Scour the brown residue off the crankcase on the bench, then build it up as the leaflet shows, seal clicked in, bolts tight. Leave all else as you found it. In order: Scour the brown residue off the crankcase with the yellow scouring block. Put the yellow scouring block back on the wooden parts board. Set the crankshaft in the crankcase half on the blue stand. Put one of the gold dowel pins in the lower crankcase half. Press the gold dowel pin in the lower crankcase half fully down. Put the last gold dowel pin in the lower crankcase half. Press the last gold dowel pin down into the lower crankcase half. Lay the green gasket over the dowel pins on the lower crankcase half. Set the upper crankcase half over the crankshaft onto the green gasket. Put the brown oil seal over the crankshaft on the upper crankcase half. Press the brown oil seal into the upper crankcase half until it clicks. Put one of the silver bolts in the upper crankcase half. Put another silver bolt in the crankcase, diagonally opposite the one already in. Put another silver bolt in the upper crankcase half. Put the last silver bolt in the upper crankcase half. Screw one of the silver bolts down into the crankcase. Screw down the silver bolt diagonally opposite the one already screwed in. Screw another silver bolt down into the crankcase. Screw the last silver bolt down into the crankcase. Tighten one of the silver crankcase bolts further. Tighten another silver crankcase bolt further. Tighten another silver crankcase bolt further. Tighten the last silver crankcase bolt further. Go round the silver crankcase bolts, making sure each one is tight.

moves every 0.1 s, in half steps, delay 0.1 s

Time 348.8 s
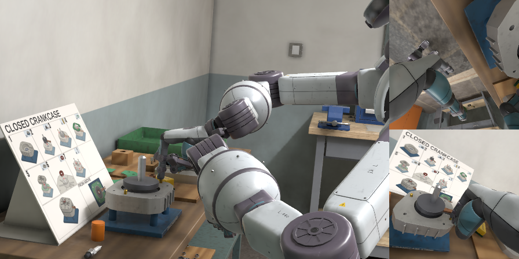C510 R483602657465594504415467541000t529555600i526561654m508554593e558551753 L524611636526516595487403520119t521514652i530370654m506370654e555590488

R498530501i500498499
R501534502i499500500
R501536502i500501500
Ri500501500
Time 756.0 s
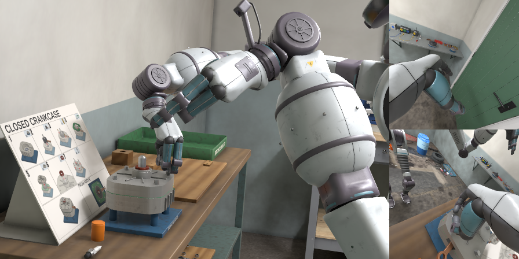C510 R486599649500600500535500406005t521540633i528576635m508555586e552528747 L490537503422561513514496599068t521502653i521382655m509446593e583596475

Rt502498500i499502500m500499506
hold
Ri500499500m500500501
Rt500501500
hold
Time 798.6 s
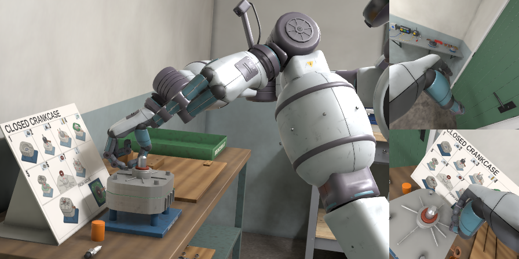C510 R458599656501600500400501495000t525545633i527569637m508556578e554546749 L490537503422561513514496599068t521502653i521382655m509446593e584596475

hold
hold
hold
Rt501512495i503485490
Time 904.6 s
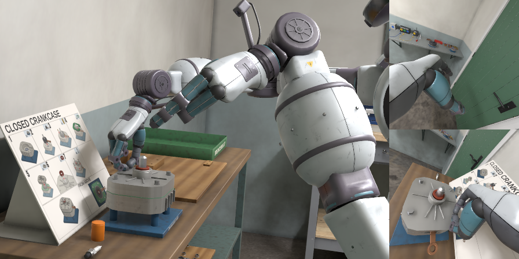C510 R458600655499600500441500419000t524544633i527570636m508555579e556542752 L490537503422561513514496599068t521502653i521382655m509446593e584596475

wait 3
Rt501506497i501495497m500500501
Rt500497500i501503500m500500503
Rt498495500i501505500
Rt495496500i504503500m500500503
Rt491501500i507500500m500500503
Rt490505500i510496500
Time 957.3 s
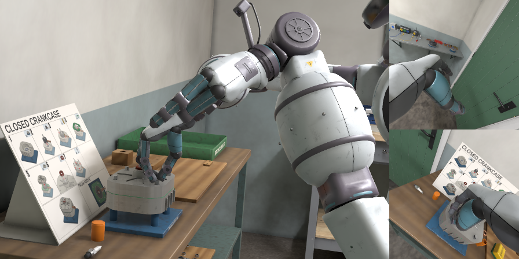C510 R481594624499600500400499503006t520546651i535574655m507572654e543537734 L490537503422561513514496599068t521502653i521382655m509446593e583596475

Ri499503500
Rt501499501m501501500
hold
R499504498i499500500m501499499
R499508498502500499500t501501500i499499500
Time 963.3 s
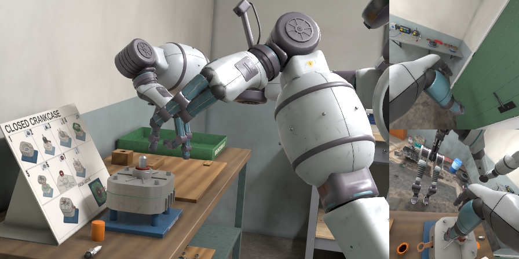C510 R486582648500600499576499435070t521498655i527618657m507559619e543546733 L490537503422561513514496599068t521502653i521382655m509446593e583596475

Rm501499490
hold
hold
R500508500t499508502i499491502
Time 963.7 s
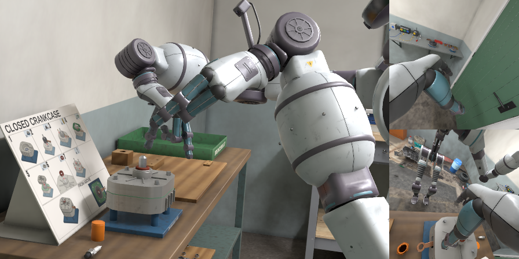C510 R486582648500600499576499435085t522487651i522630652m508554593e543546733 L490537503422561513514496599068t521502653i521382655m509446593e583596475

R500518500t500511502i500488502
R500522500t500514502i500486502
R500522500t500513500i500489500
R500522500t500511500i500489500
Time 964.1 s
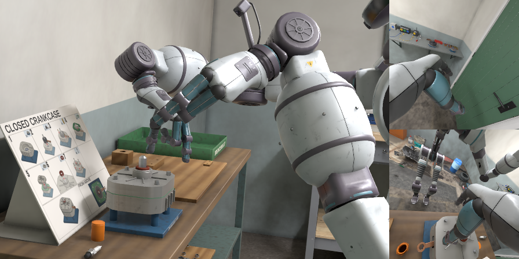C510 R486585648500600499576499435069t522497653i522618655m508554593e543548733 L490537503422561513514496599068t521502653i521382655m509446593e583596475

R501522502t500510500i500489500
R500520500t500508499i500489494
R500520500t500509492i501489488e501504502
R500522500t501510486i502491483
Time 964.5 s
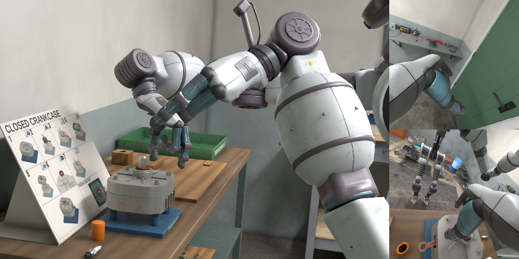C510 R486589648500600500576499435048t522510653i522603654m508554593e544550733 L490537503422561513514496599068t521502653i521382655m509446593e583596475

R500518500t502509483i503492486
R500512500t502506487i502491492
Rt501506493i501490498
Rt500508497i501490500
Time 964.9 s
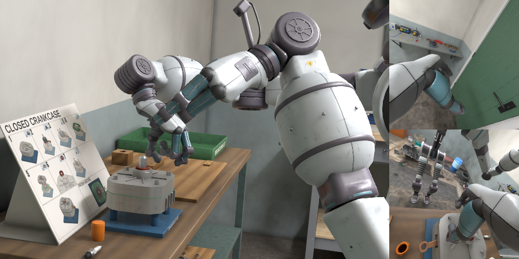C510 R486593648500600500576499435030t524522636i525591636m508554593e544551734 L490537503422561513514496599068t521502653i521382655m509446593e583596475

Rt500510499i501495500
Ri500495500
Rt500506500i500497500
Rt500499499i500499499
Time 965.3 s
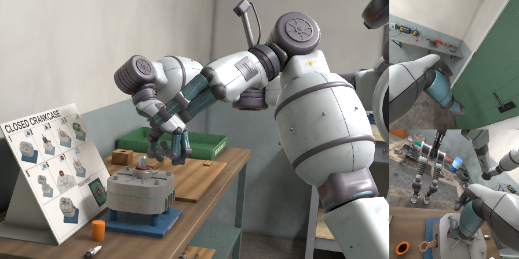C510 R486593648500600500576500435016t524532634i526582635m508554593e544551734 L490537503422561513514496599068t521502653i521382655m509446593e583596475

Rt501502498i501493497m500500498
Rt500499500i500499500m500501500
Rt500503501i500500501m500500501
Rt500501500i500501500m500500501
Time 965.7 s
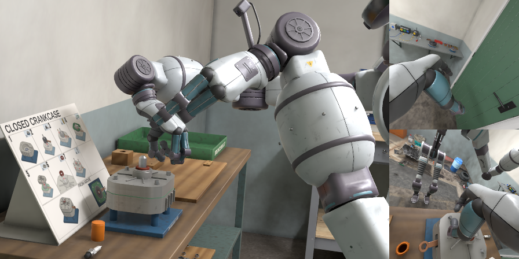C510 R486593648500600500576500435011t524534632i527576634m509554591e544551734 L490537503422561513514496599068t521502653i521382655m509446593e583596475

Rt501508497i501494497m500500498
Rt500502500i500501500m500500501
Rt500502500i500499500m500501500
R500502500500502500500t499498502i499504502m500500502
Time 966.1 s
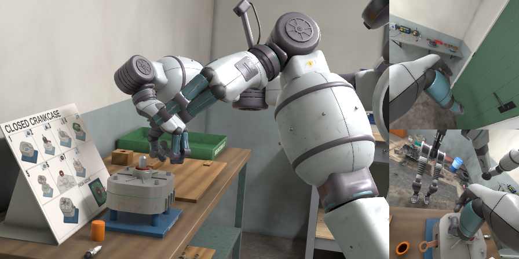C510 R486593648500600500576500435005t525539632i527575633m509554591e544551734 L490537503422561513514496599068t521502653i521382655m509446593e583596475

R500502500500506500500
R500502500500508500500
R500502500500508500500
R500502500500508500500i500501500
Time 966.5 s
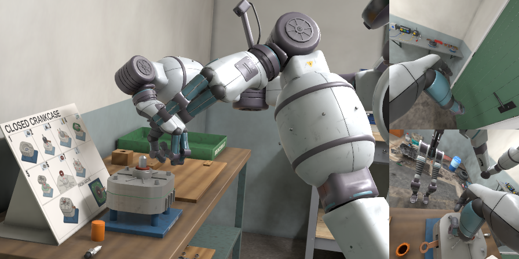C510 R486593648500600500574500433009t524537634i526578635m509554593e544552734 L490537503422561513514496599068t521502653i521382655m509446593e583596475

R500502500500508500500
R501502502500508500500
R499504503500508500500
R498502501500508500500
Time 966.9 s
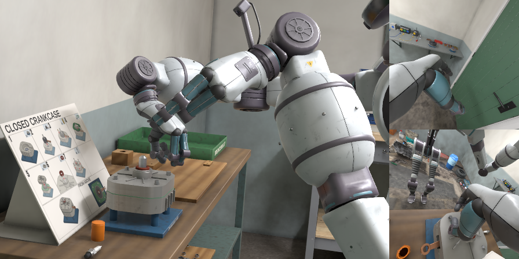C510 R486594648500600500570500429010t524537634i526579635m509554593e545552736 L490537503422561513514496599068t521502653i521382655m509446593e583596475

R500502500500508500500
R500502500500508500500
R500502500500508500500
R500502500500508500500
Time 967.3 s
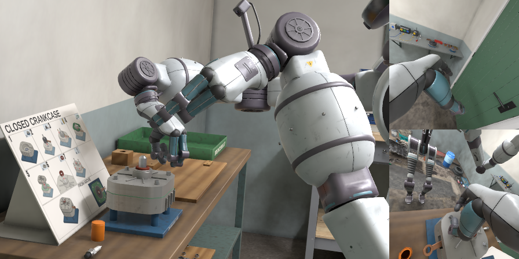C510 R486594648500600500566500425010t524537634i526579635m509554593e546553737 L490537503422561513514496599068t521502653i521382655m509446593e583596475

R500502500500508500500
R500502500500508500500
R500502500500508500500e505492509
R500502500500510500500e506494510
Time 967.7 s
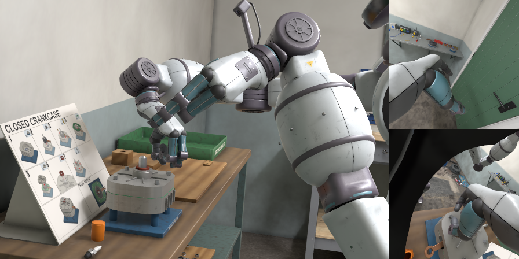C510 R485595648500600500562500422010t524537634i526579635m509554593e547553738 L490537503422561513514496599068t521502653i521382655m509446593e583596475

R499502503500508500500
R501504502500508500500
R500502500500508500500
R500502500500508500500
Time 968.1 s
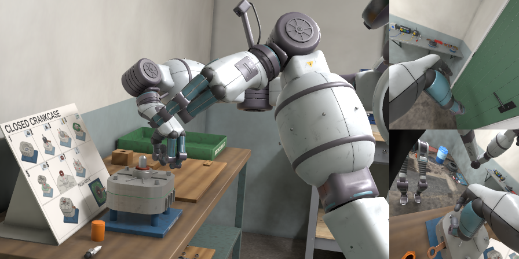C510 R485595649501600500557500418010t524537634i526579635m509554593e548553740 L490537503422561513514496599068t521502653i521382655m509446593e583596475

R500502500500508500500
R500502500500508500500
R500502500500508500500
R498504501500508500500
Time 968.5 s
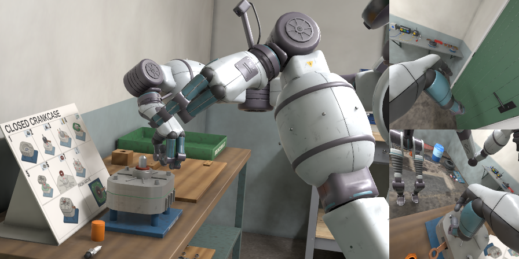C510 R486596648501600501552500414010t524537634i526579635m509554593e549553741 L490537503422561513514496599068t521502653i521382655m509446593e583596475

R498504501500508500500
R500502500500508500500
R500502500498508501500
R500502500498508501500
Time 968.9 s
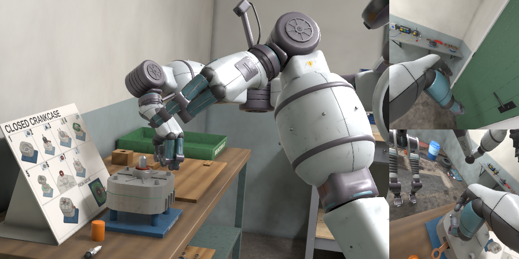C510 R485596649501600501547500412010t524537634i526579635m509554593e550554743 L490537503422561513514496599068t521502653i521382655m509446593e583596475

R501504502500508500500
R500502500500508500500
R500502500500508500500
R500502500500508500500
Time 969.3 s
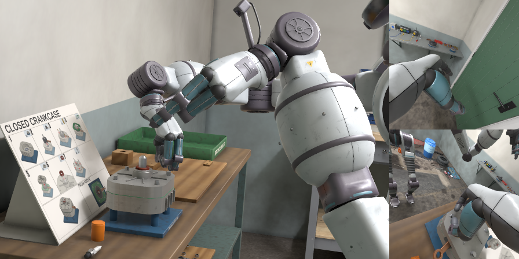C510 R485597649500600500542500409010t524537634i526579635m509554593e551554744 L490537503422561513514496599068t521502653i521382655m509446593e583596475

R501502502500508500500
hold
hold
hold
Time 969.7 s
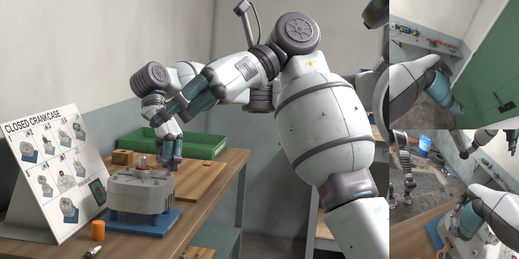C510 R485597649501600500537500407010t524537634i526579635m509554593e552555745 L490537503422561513514496599068t521502653i521382655m509446593e583596475

R499502498
R501504497
R501508497
R501512497501502502500
R501512497
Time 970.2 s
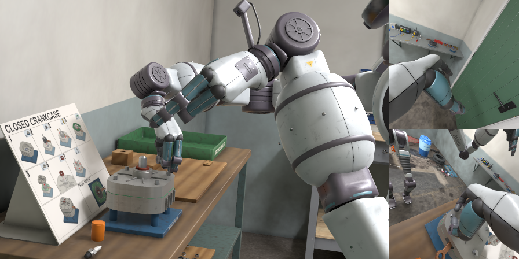C510 R485598649501600500537500407010t524537634i526579635m509554593e552555745 L490537503422561513514496599068t521502653i521382655m509446593e583596475

R501512497e500498500
R501512497
R501512497
hold
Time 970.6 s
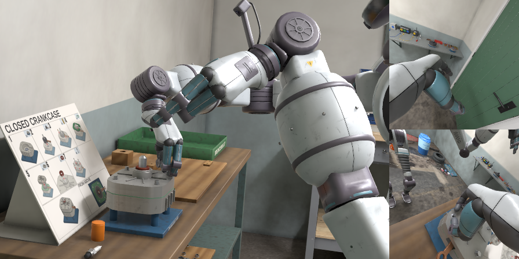C510 R485600648500600501536501407010t524537634i526579635m509554593e553555745 L490537503422561513514496599068t521502653i521382655m509446593e583596475

R500500500
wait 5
R501500502t500501500
R499498503497500499500t500505500i500496501
hold
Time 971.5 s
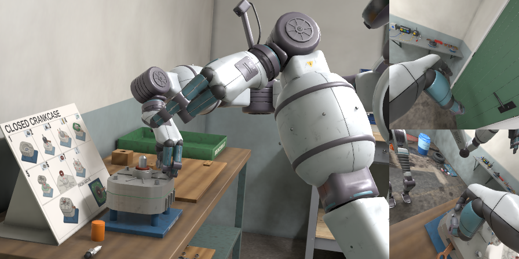C510 R486601648500600501536501407010t524537633i526579635m509554593e553556745 L490537503422561513514496599068t521502653i521382655m509446593e583596475

Rt500504500i500495500
R502500499500502500500t500503500i501494500
R502500499500506500500i501494500
R500500500500520500500t500498500i500495500
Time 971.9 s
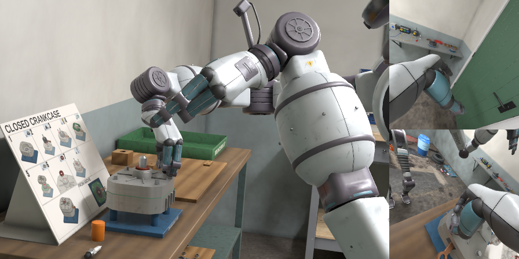C510 R486600648500600499536499407002t524542634i527574636m509554593e553556746 L490537503422561513514496599068t521502653i521382655m509446593e583596475

R500500500500530500500i500494500
R501500502500524500500t501503498i501497498m500500499
Rt502512495i502491494m500500496
Rt502518492i503485490
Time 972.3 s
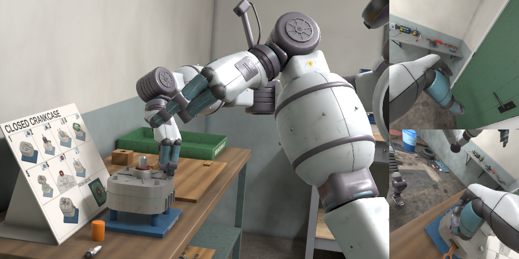C510 R486600648500600500521500402000t524541633i527569637m509554593e556556749 L490537503422561513514496599068t521502653i521382655m509446593e583596475

Rm500500496
Rt501511495i501489494m500500496
R500502500500510500500t502511495m500500496
R500502500500528500500m500500496
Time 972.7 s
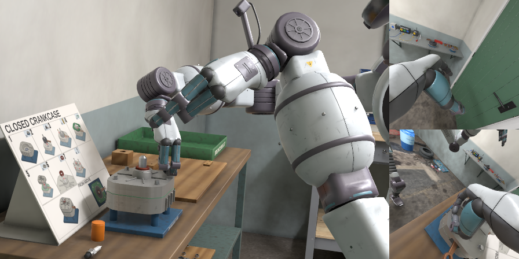C510 R486600648500600500520499402000t523544633i530568635m509554588e556556749 L490537503422561513514496599068t521502653i521382655m509446593e583596475

R498502501500530500500m500500496e517490523
R500502500500518500500t503514494i502487493m500500496
Rt504515492i503486491m500500496
Rt504517491i503484490m500500496
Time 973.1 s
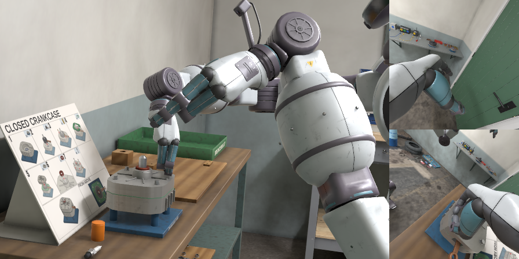C510 R486600648500600500505500400000t523544633i527568635m509554583e558555753 L490537503422561513514496599068t521502653i521382655m509446593e583596475

Rm500501497
R500502500500502500500
R502502499500516500500m500501499
R503502501500530500500
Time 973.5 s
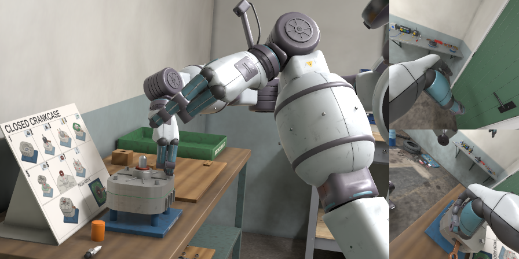C510 R485600648500600500504499400000t524544633i530568635m509555579e559555753 L490537503422561513514496599068t521502653i521382655m509446593e583596475

R503502501500526500500
R502502499
hold
hold
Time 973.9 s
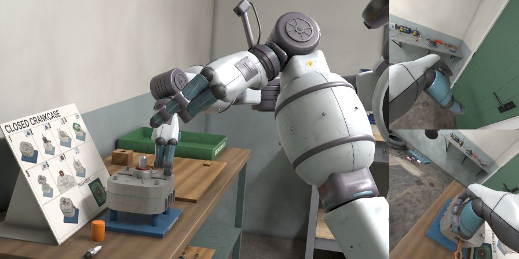C510 R485600648500600499489499401000t524544633i530568635m509556578e561554756 L490537503422561513514496599068t521502653i521382655m509446593e583596475

R502502499500518500500
R503502501500532500500
R503502501500526500500
hold
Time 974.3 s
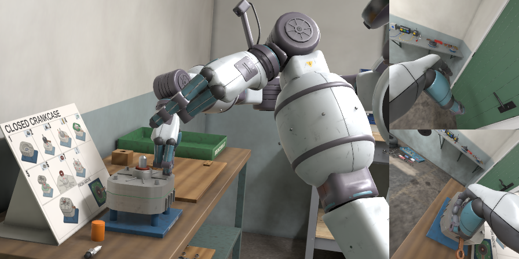C510 R485600649500600499478499402000t524544633i530568635m509556578e563554757 L490537503422561513514496599068t521502653i521382655m509446593e583596475

R503504498500502500500
hold
Rt505518490i501485490
R503504498500510500500
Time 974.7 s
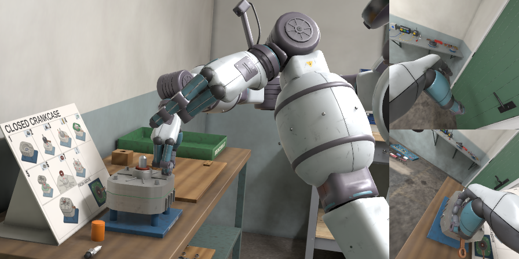C510 R485600649500600499473499404000t523544633i530568636m509556578e564554758 L490537503422561513514496599068t521502653i521382655m509446593e583596475

R502504499500526500500e509484511
R502502499500530500500
R502502499500518500500
hold
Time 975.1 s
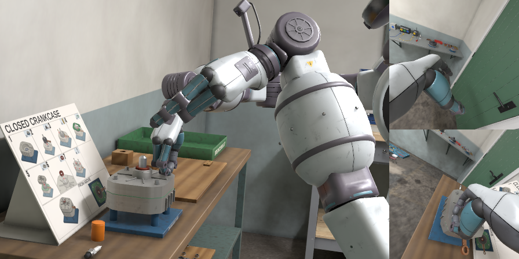C510 R485600649500600499461499408000t523544633i528568635m509556578e565551760 L490537503422561513514496599068t521502653i521382655m509446593e583596475

hold
hold
R501502497502518499500
R501502497502532499500
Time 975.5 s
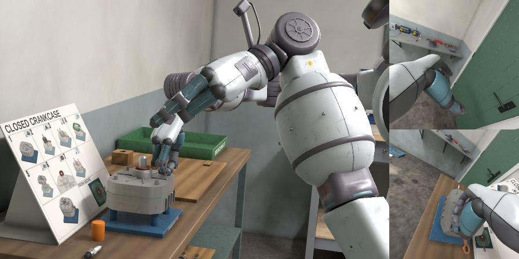C510 R485600649500600499459499409000t523544633i528568635m509556578e565551760 L490537503422561513514496599068t521502653i521382655m509446593e583596475

R501502497500528500500
hold
hold
Rt507518490i503485491
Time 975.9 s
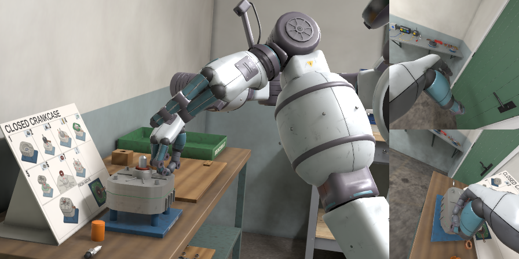C510 R485600649500600499445499416000t522544633i528568635m509556578e567550762 L490537503422561513514496599068t521502653i521382655m509446593e583596475

hold
R503502496500510500500
R503504496500526500500
R503502496502530499500
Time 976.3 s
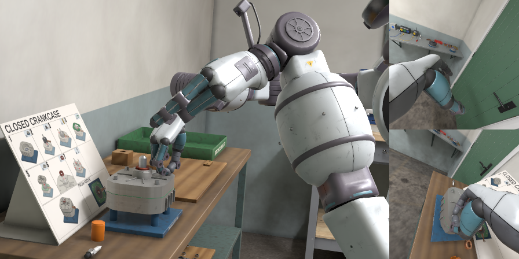C510 R485600649500600499443499418000t523544633i527568635m509556578e567550762 L490537503422561513514496599068t521502653i521382655m509446593e583596475

R503502496502518499500
hold
R503504496500502500500
hold
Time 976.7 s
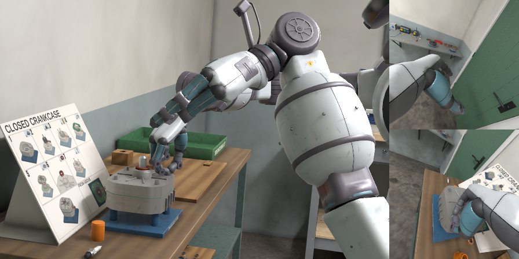C510 R485600649500600500433500426000t522544633i527568636m509556578e567549762 L490537503422561513514496599068t521502653i521382655m509446593e583596475

hold
R500500500500500500500
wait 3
R500500500500500500500
hold
Rt507518490i503486492
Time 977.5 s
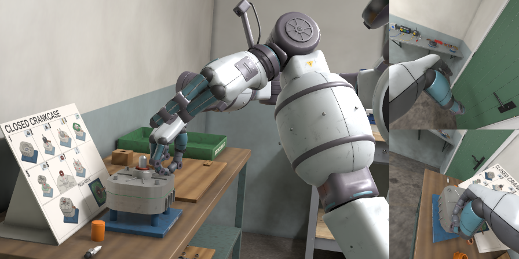C510 R485600649500600499433500425000t523544633i527568636m509556578e567550763 L490537503422561513514496599068t521502653i521382655m509446593e583596475

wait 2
Rt503509496i501493497
Rt499500500i500499500
Rt500499500i500501500
hold
Rt501498500i500502500
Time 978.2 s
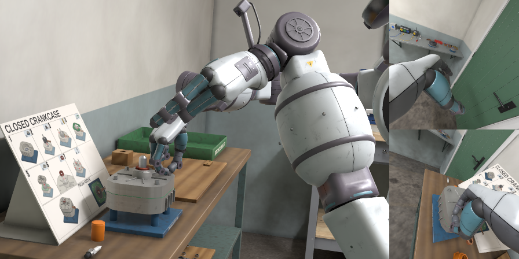C510 R485600649500600499433500426000t522543633i527569636m509556578e567549763 L490537503422561513514496599068t521502653i521382655m509446593e583596475

Ri500502500
Rt500494500i499506500m500500502
Rt501492500i499511499m500499507
Rt501494500i499508499
Rt501499500m500500507
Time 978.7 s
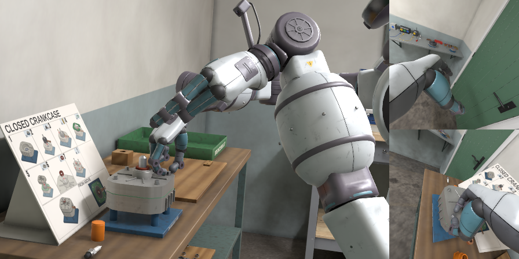C510 R485600649500600499433500426010t523536633i526577635m509555583e567550763 L490537503422561513514496599068t521502653i521382655m509446593e583596475

Rt500502500m500500507
Rt500502500m500500507
R499500498
R503502496
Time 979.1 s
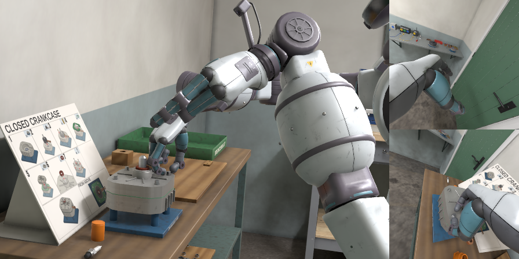C510 R485600649500600499433499426009t524537633i526579635m509554591e568550763 L490537503422561513514496599068t521502653i521382655m509446593e583596475

R502502495500502500500
hold
hold
R500500500
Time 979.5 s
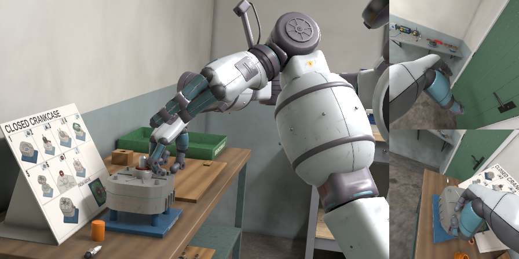C510 R486600649500600499432499426010t524537633i526579635m509555592e567550763 L490537503422561513514496599068t521502653i521382655m509446593e583596475

hold
R500496500
R500474500
R499450498
R497426490502498499500
R494420473502496499500e473456481
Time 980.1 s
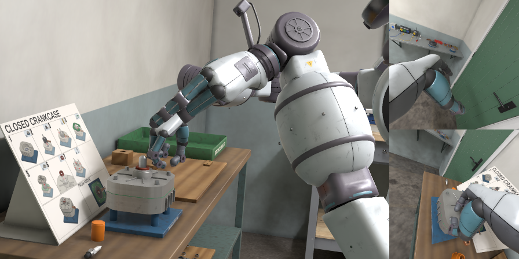C510 R486594649500600499432499426010t524537633i526580635m509555592e567548763 L490537503422561513514496599068t521502653i521382655m509446593e583596475

R485440440502488499500e450464455
R477472410502480499500e433482432
R474496400502478499500e432498423 Le504496495
R476508412500480500500e443506431
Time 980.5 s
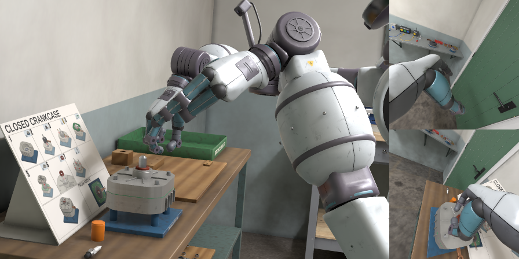C510 R482583635500600500440501420010t524537633i526580635m509555592e558541754 L490537503422561513513496599068t521502653i521382655m509446593e583596475

R485524440500486500500
R494540464
R497548486498498501500
R500550496
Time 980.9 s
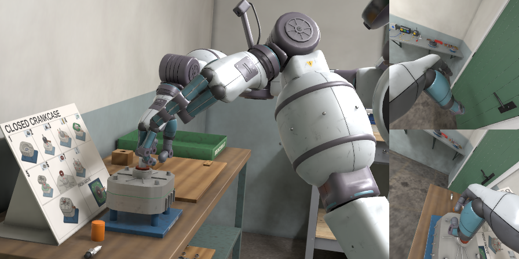C510 R479589624501600501447502415010t524537633i526580635m509555592e549544743 L490537503422561513514496599068t521502653i521382655m509446593e583595474

R500546500
R500536500
R500520500
R500508500
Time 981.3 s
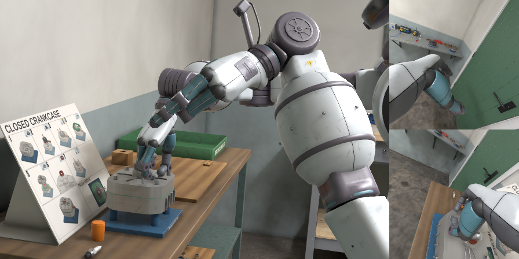C510 R479597624501600500447501415010t524537633i526580635m509555592e550549743 L490537503422561513514496599068t521502653i521382655m509446593e583595474

R500500500
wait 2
R500504500
R500508500e500496500
R500512500
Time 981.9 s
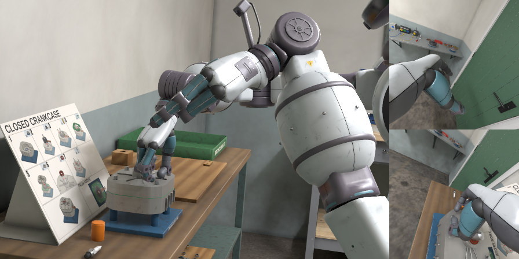C510 R479598624501600500447501415010t524537633i526580635m509555592e550550743 L490537503422561513514496599068t521502653i521382655m509446593e583595474

R500510500
R500512500
R500510500
R500510500
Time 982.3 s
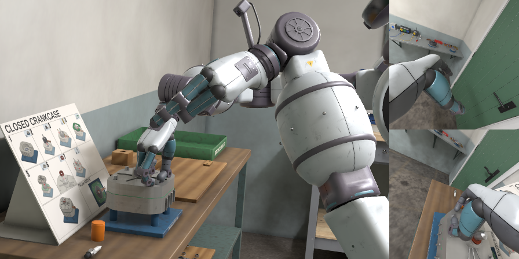C510 R479600624500600500447501415010t524537633i526580635m509555592e550550743 L490537503422561513514496599068t521502653i521382655m509446593e584595474

R500500500
hold
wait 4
R502498499
R502498499498502501500t500503500i500496500
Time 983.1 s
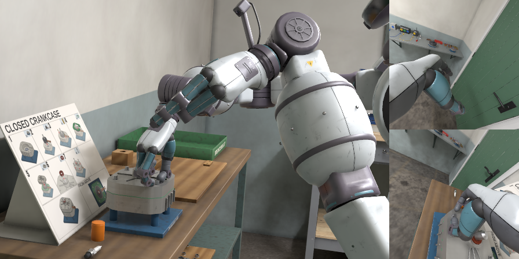C510 R479601624500600500447501415010t524537633i526580635m509555592e550551743 L490537503422561513514496599068t521502653i521382655m509446593e584595474

R500498500t500504500
Ri500496500
R500500500501502502500t500503500i500496500
R500500500500506500500t500498500i500496501
